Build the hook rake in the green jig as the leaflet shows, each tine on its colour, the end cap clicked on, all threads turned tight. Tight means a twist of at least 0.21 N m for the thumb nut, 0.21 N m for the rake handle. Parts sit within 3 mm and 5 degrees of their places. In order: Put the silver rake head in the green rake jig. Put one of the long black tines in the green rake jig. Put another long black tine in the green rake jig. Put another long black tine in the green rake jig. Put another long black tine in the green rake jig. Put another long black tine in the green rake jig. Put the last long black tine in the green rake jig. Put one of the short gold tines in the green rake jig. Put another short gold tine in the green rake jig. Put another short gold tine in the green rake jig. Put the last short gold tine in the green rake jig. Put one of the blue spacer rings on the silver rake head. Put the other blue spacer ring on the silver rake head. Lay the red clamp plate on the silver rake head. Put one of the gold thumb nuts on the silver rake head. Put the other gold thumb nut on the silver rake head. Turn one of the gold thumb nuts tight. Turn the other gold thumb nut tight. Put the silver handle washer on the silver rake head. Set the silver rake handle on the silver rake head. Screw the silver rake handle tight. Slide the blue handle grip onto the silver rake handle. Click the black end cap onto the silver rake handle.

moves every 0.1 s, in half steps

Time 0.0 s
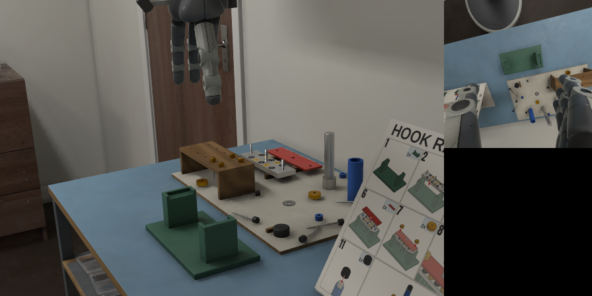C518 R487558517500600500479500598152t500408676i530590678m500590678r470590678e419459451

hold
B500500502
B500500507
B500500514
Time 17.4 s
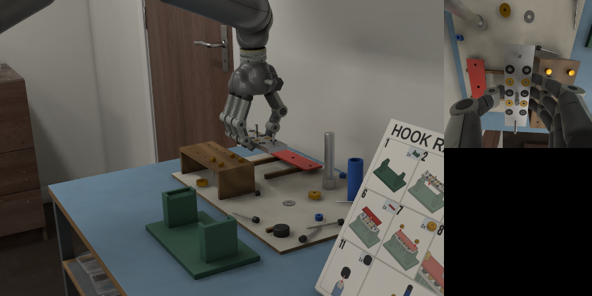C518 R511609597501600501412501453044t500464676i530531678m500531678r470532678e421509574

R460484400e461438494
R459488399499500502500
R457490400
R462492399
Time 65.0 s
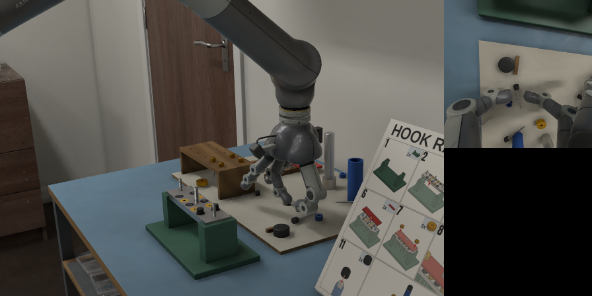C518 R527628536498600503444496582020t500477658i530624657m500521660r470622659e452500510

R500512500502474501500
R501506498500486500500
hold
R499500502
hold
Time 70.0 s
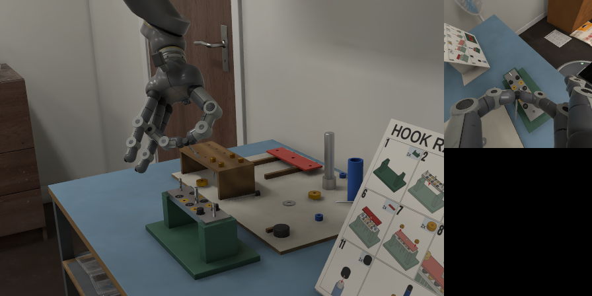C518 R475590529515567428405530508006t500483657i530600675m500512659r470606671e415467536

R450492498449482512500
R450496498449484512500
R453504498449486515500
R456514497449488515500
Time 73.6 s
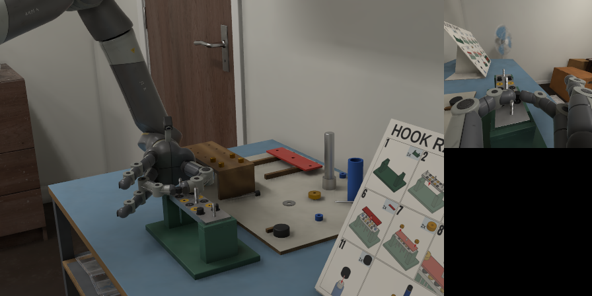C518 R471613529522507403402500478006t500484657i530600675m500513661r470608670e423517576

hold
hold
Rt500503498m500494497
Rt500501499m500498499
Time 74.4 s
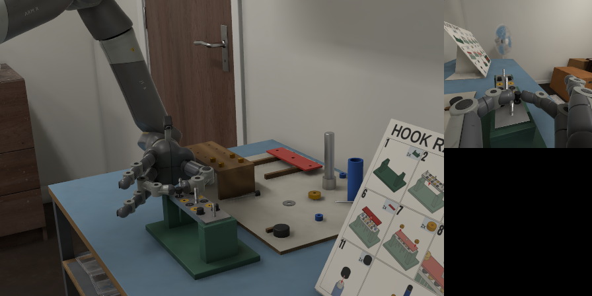C518 R471613529522508403402500478011t500481657i530600675m500515661r470608670e423517576

Rt500493500i500512493m500508499r500508494
Rt500495500i500515491r500512491
R500502500i500514491m500504499r500512490
Ri500509493r500509493
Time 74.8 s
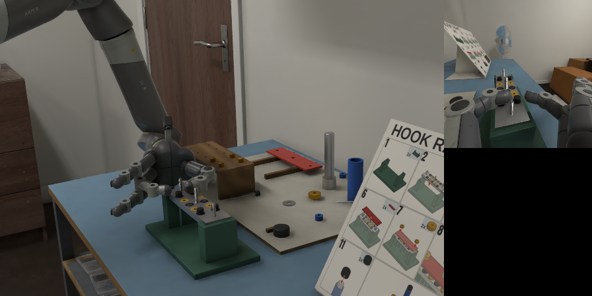C518 R471613529522507403402500478023t500476657i530614666m500522660r470618662e423517576

R500496500i500506495r500505496
R500474500i500506495
R500450500i500506496r500505496
R500426500i500506495e484438484
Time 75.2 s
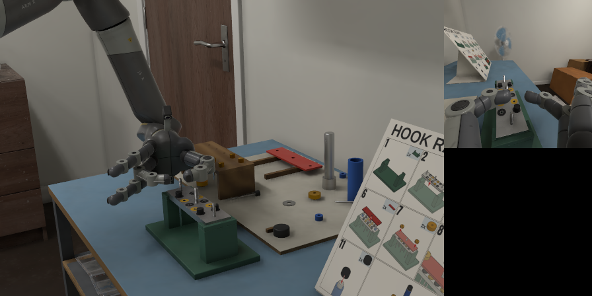C518 R471608529522508403402500478023t500475657i530616664m500522660r470623659e422512575

R500410500i500505496
R500414500i500507494r500502498
R500428500501502496500
R502454501504508483500
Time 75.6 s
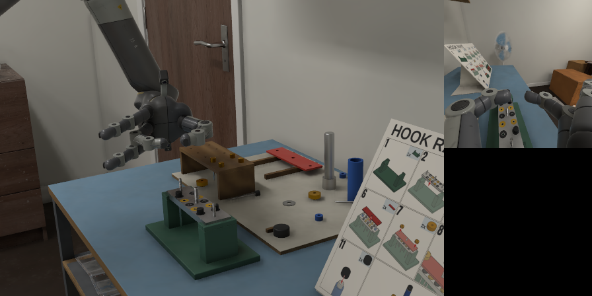C518 R471588529521509403402503479023t500475657i530624658m500522660r470623659e416497571

R505476504508514471500
R509488508513518462500
R512490510517520454500
R514492511515522453500
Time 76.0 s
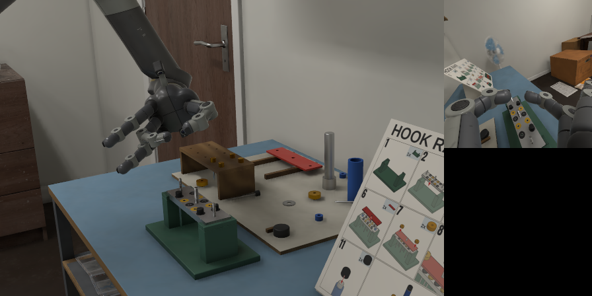C518 R473586531511515402406535495023t500475657i530625657m500522660r470623659e417495569

R516496516515522453500e518504491
R517500517512522453500e519506490
R517502517512524453500
R517504517512524453500
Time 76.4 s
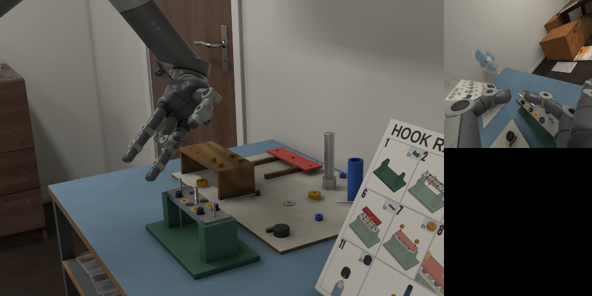C518 R476586535500523403426566515023t500475657i530625657m500522660r470623659e420496567

R517504517511524455500
R517504517511524455500
R519506518510526454500
R519508518508526455500
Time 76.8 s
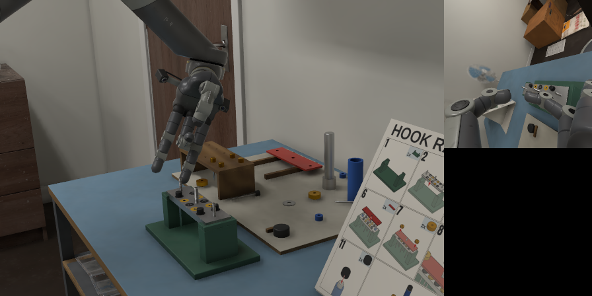C518 R480587539491532406459585533023t500475657i530625657m500522660r470623659e423499566

R519508518508528455500
R516508518508528455500
R517508517507528457500
R517508517507530457500
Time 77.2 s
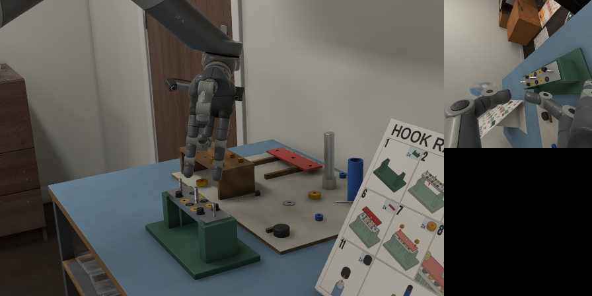C518 R483589543484540410493591542023t500475657i530625657m500522660r470623659e426502565

R517510517507530457500
R517510517504532457500
R519510518504532457500
R519512518505532460500
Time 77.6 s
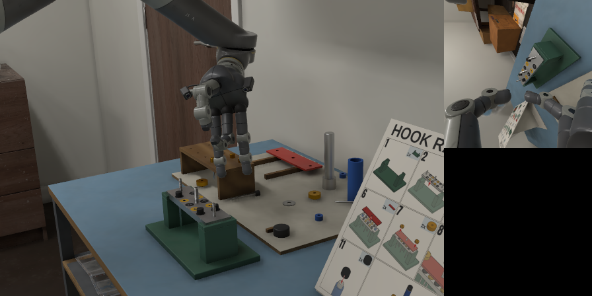C518 R488592547477551417538583541023t500475657i530625657m500522660r470623659e429505564

R516510516505530463500
R508506509503520477500
hold
R500500500
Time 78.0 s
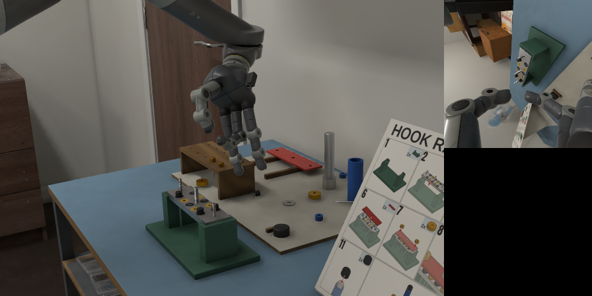C518 R489593549475556421554576536023t500475657i530625657m500522660r470623659e431506563

R500500500500498500500
hold
hold
R508504506501516483500
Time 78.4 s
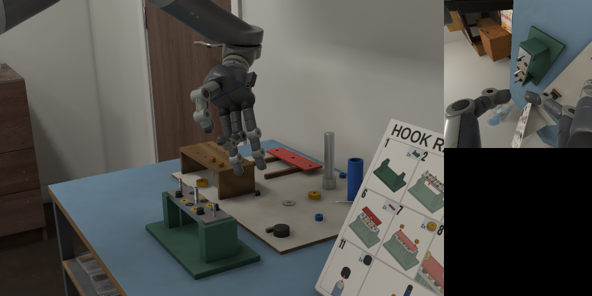C518 R489594550475556421556575536023t500475657i530625657m500522660r470623659e431506564

R516510516502532466500
R517512517502536460500
R516512518503538461500
R516512518503538461500
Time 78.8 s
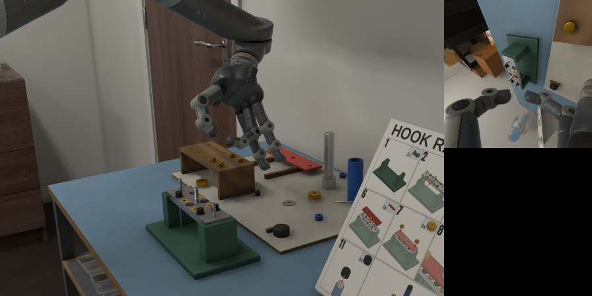C518 R493596553472564428580556519023t500475657i530625657m500522660r470623659e433508562

R519512515502538463500
R516514516501540464500
R516514516504540464500
R516514516504540464500
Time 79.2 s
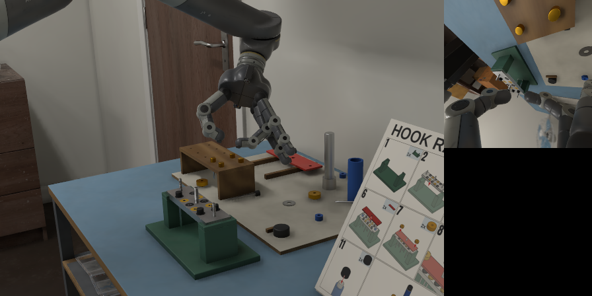C518 R496600557471573438595531492023t500475657i530625657m500522660r470623659e435509561

R516512516502542466500
R514514517503542468500
R514516517503542468500
R516514516503544468500e502490488
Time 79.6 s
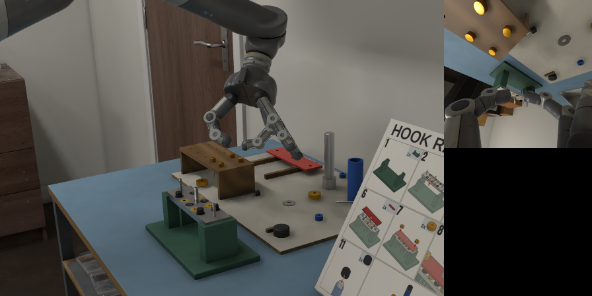C518 R500603561472581448592507461023t500475657i530625657m500522660r470623659e435510560

R516514516503544468500
R514514514504544470500
R514516514504546470500
R514516514504546473500
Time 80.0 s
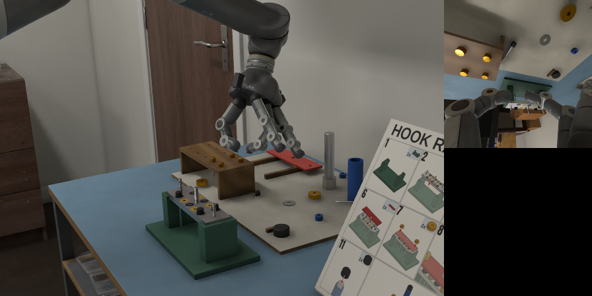C518 R503607565475588459572488432023t500475657i530625657m500522660r470623659e436508559

R514516514506546474500
R513514513506548474500
R511514515505548475500
R511516515505548475500
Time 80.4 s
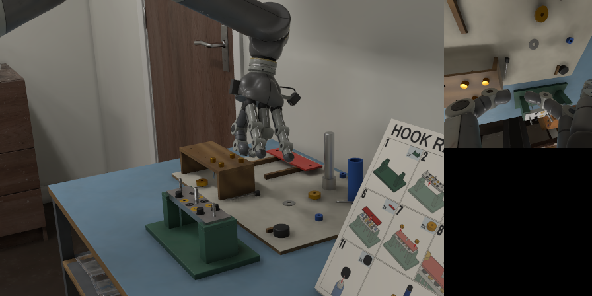C518 R506611568480594471534479408023t500475657i530625657m500522660r470623659e435506559

R511520512506548477500
R510518510508548478500
R510518510507548479500
R510518510507550479500
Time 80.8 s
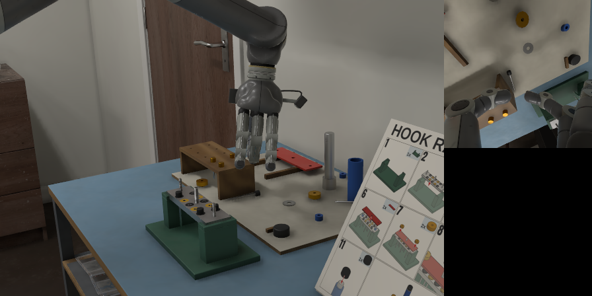C518 R509615571487598482494481402023t500475657i530625657m500522660r470623659e433504561

R508518509508550481500
R505518507510548482500
R503520503510544485500
R502524501507532488500
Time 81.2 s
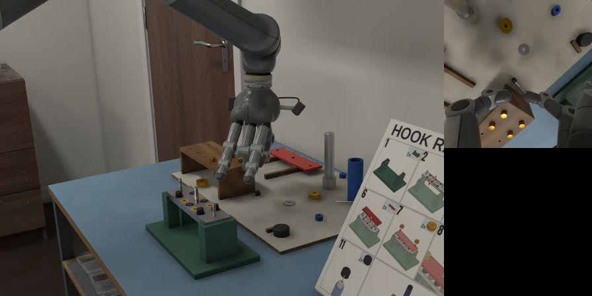C518 R510620573494600492459491409023t500475657i530625657m500522660r470623659e430502562

R500530500505520491500
R500540500503510497500
R500546500
R500530500
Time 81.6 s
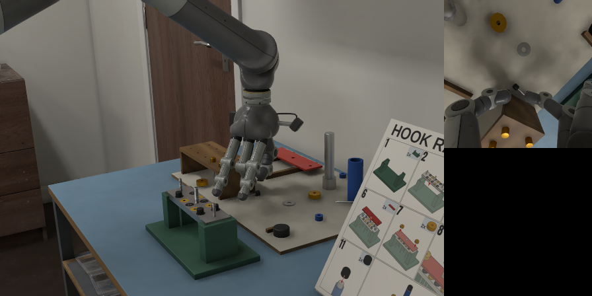C518 R510628573496600494452493412023t500475657i530625657m500522660r470623659e431506563

R498510499
hold
hold
R502516501
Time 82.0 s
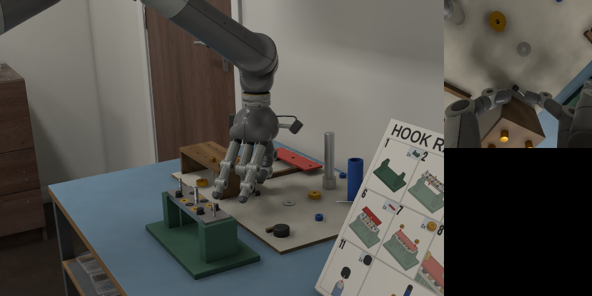C518 R510629573496600494453493412023t500475657i530625657m500522660r470623659e431506563

R502532501498502499500
R501532498
R502518494501500498500
R501506486501498498500
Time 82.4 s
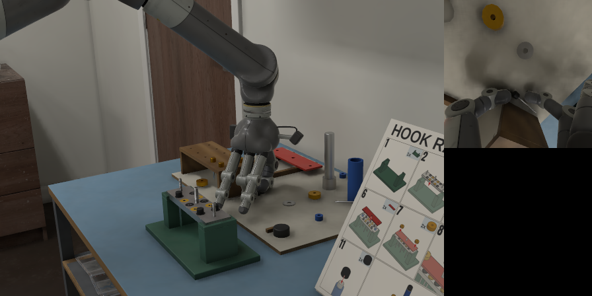C518 R510635572497600494452493413023t500475657i530625657m500522660r470623659e432510564

R501502483500496500500
R501500486500494500500
R501500486500494500500
R500500484500494500500
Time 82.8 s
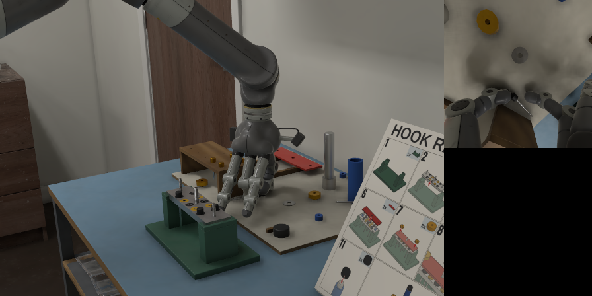C518 R511635568497600494456493411023t500475657i530625657m500522660r470623659e433509563

R500500487500492500500
R499500492500492500500
R499500492500494500500
R499500492500494500500
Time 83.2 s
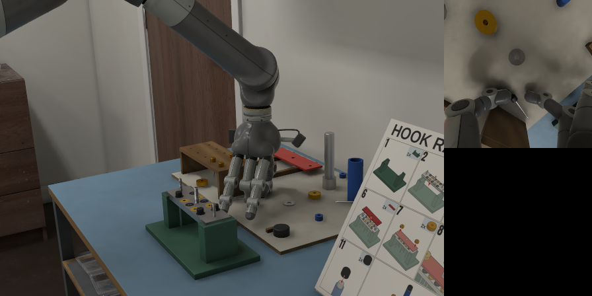C518 R511635567497600494460493409023t500475657i530625657m500522660r470623659e434507561

R499498492500494500500
R499498494500496500500
R498500496500496500500
R500500497
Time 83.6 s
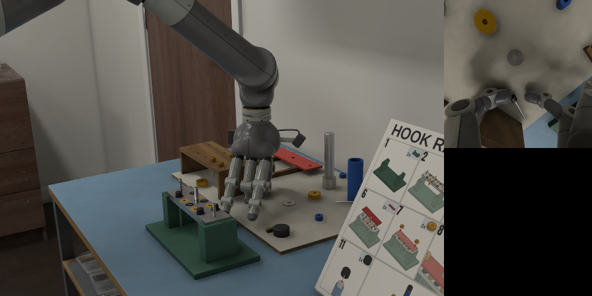C518 R510635565498600494464493407023t500475657i530625657m500522660r470623659e434506561

hold
hold
hold
R499500504500502500500
R498500509500504500500
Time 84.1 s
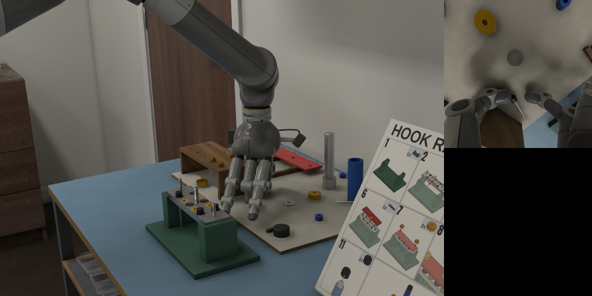C518 R510635565497600494464493407023t500475657i530625657m500522660r470623659e434507561

R495500512500504500500
R492500509500504500500
R492502506500504500500
R495504503
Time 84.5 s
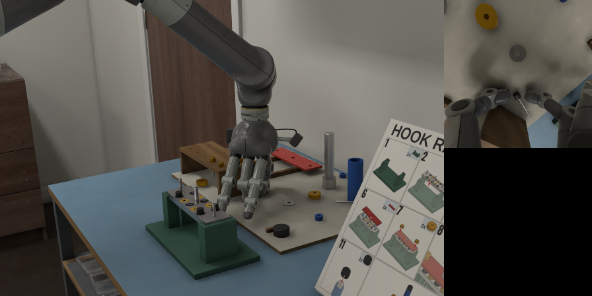C518 R509635567497600494461493408023t500475657i530625657m500522660r470623659e433507562

R497504500
Rt500500501
hold
R498502499
Rt500504501m500496500r500502498
Rm500495500
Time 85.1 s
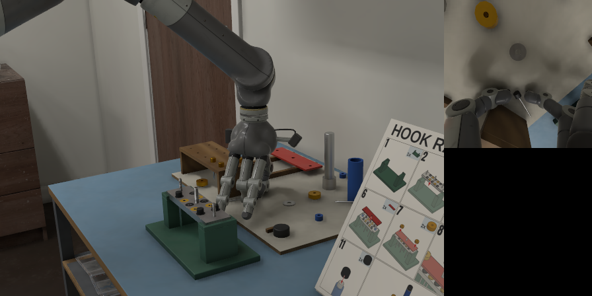C518 R509635568497600494460493408020t500477658i530625657m500520660r470623659e432507562

Rt500504500
Rt500504500m500495500
Rm500495500
Rt500503500m500495500
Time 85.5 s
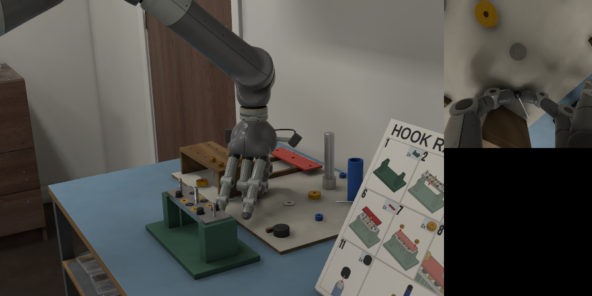C518 R509635568497600494461493408012t500481658i530625657m500516660r470622659e432507562

Rt500499500m500499499
Rt500500499i500498501m500498498r500501499
Rt500502499i500494505m500495497r500496503
Rt500502499i500492506r500492506
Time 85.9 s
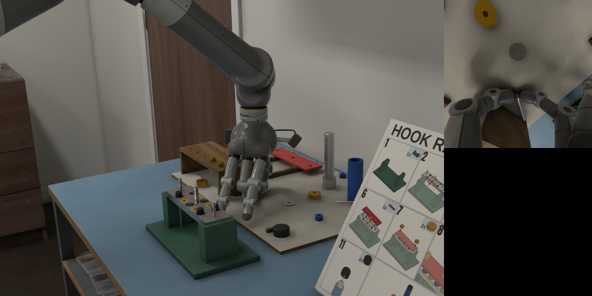C518 R509635568497600494461493408009t500481657i530621660m500513659r470618663e432507562

Rt500503499i500492506m500495498r500491507
Rt500504499i500492506m500495498r500495504
Ri500492505r500498501
Ri500492505r500499500
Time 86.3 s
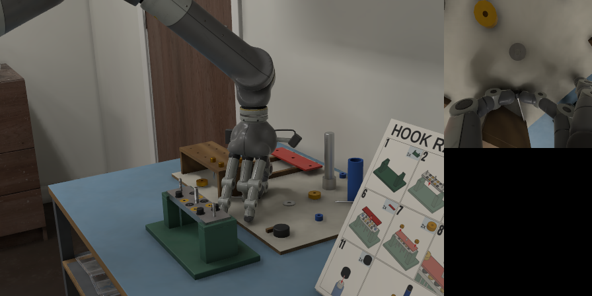C518 R509635568497600494461493408007t500482657i530611667m500513659r470609670e432507562

Ri500492505
R501500496i500492505r500495503
R511490480t500504499i500492505m500494498r500493504
R518478466i500492505r500493504
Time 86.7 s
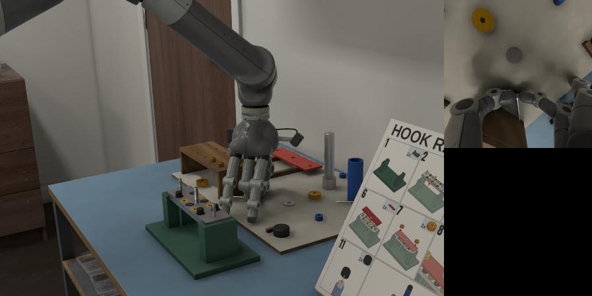C518 R510634565497600493460493408006t500483657i530603672m500512659r470603673e433506561

R515472466i500492504m500495499r500496502
R506468477t500504499i500494503m500494498r500497501
R491450482
R479430478t500505498i500497501r500497501
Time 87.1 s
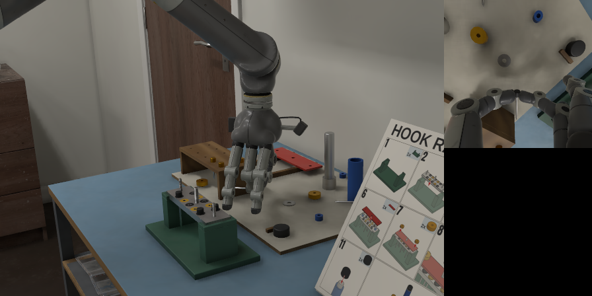C518 R510625559497600494461493408005t500483658i530596676m500512660r470599674e432500558

R472412472m500493497r500496502
R470408467499498502500
R475430477495486503500
R483454486491472505500
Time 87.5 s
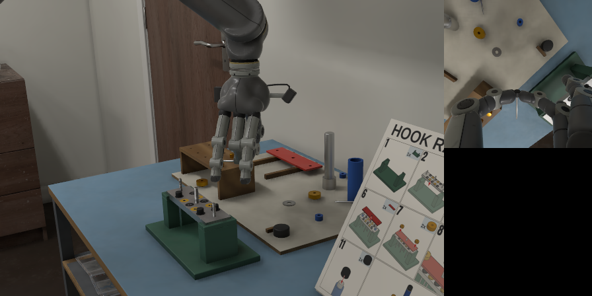C518 R505608553498600493465493407005t500483658i530595676m500512660r470596676e424486554

R489474494488460508500
R495484496487454510500
R497488497485450509500
R496488499487448510500
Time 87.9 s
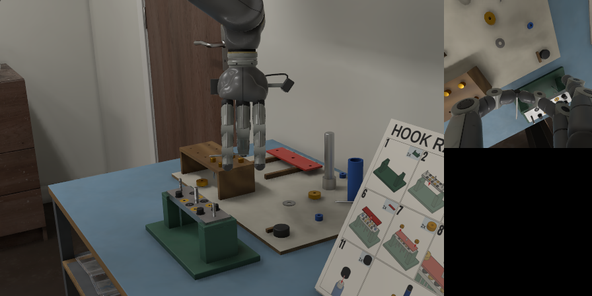C518 R503604552497598481504481402005t500483658i530595676m500512661r470595676e422484554

R494488498485448511500
R495488496485450511500
R494488498486450514500
R494486498486450514500
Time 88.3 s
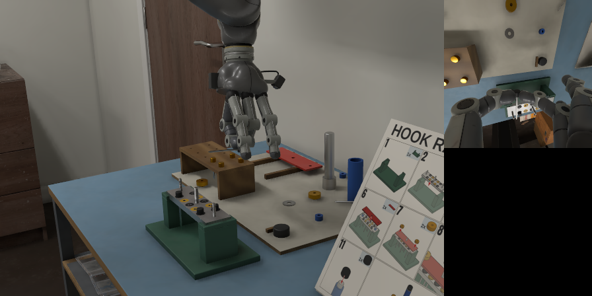C518 R502601551497596471539474411005t500483658i530595676m500512661r470595676e421484555

R495488496487452515500
R494488498486452517500
R494488498486452517500
R494488498486452517500
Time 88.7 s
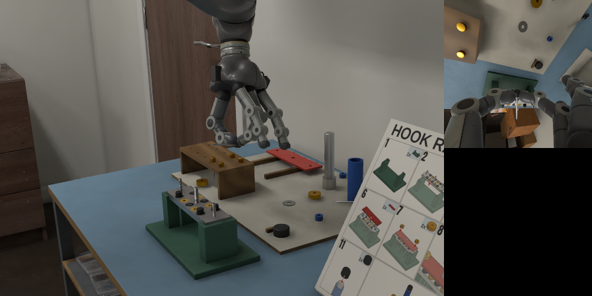C518 R501598550499591459575474439005t500483658i530595676m500512661r470595676e420484556

R494488495485452519500
R495488496484452520500
R495488496485454521500
R494488498484454523500
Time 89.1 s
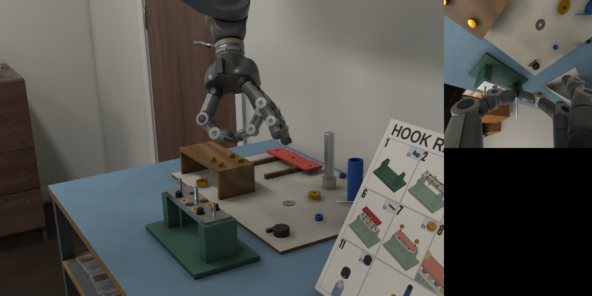C518 R500595549502586449595482474005t500483658i530595676m500512661r470595676e419484557

R493486496484454523500
R493488496484454523500
R495488496483456524500
R495488496483456524500
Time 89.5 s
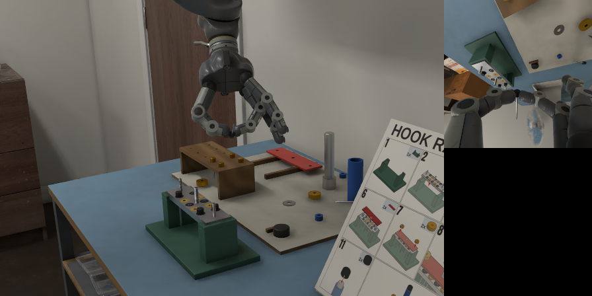C518 R498592548506580440599500510005t500483658i530595676m500512661r470595676e417483558

R495490496481456526500
R493488496481458526500
R493490496481460526500
R493490496481462526500
